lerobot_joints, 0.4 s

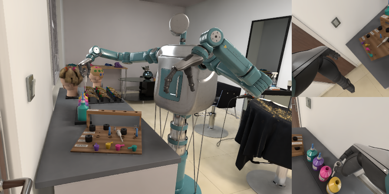R joints 54 76 -37 80 99 -63 -2, 511 -479 273, 0 33 -95, 100 6 3, 6, tips 15 32 124, 16 62 125, 6 45 63. L joints 39 68 -4 117 76 -91 14, 438 381 339, 0 0 -100, -97 26 0, 96, tips 15 12 123, 21 -106 124, 4 -106 125. Torso joints 366. Base. Camera 976 883 476, -58 -78 -24, -81 59 6
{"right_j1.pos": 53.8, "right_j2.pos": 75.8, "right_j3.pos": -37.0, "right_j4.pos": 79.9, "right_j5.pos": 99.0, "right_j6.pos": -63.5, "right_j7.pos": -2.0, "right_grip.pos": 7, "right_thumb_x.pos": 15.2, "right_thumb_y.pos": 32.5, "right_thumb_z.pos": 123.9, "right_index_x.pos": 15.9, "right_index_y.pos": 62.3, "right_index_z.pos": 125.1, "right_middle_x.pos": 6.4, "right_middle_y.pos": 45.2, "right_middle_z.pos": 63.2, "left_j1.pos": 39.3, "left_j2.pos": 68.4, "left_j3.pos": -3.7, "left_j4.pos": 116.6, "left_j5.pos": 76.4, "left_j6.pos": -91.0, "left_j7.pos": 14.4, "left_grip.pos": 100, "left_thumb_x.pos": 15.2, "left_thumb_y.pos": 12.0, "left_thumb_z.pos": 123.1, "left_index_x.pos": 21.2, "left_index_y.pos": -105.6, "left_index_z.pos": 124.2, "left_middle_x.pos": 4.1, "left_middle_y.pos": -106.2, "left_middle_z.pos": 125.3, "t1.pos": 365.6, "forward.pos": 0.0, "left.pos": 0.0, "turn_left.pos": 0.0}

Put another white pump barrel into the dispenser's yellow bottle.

{"right_j1.pos": 53.8, "right_j2.pos": 72.8, "right_j3.pos": -35.4, "right_j4.pos": 65.7, "right_j5.pos": 103.3, "right_j6.pos": -65.4, "right_j7.pos": -9.6, "right_grip.pos": 0, "right_thumb_x.pos": 16.3, "right_thumb_y.pos": 45.0, "right_thumb_z.pos": 120.0, "right_index_x.pos": 17.3, "right_index_y.pos": 49.9, "right_index_z.pos": 121.1, "right_middle_x.pos": 6.3, "right_middle_y.pos": 45.3, "right_middle_z.pos": 63.2, "left_j1.pos": 39.3, "left_j2.pos": 68.5, "left_j3.pos": -3.6, "left_j4.pos": 116.6, "left_j5.pos": 76.4, "left_j6.pos": -91.1, "left_j7.pos": 14.4, "left_grip.pos": 100, "left_thumb_x.pos": 15.2, "left_thumb_y.pos": 11.9, "left_thumb_z.pos": 123.1, "left_index_x.pos": 21.2, "left_index_y.pos": -105.6, "left_index_z.pos": 124.3, "left_middle_x.pos": 4.1, "left_middle_y.pos": -106.1, "left_middle_z.pos": 125.3, "t1.pos": 365.6, "forward.pos": 0.0, "left.pos": 0.0, "turn_left.pos": 0.0}
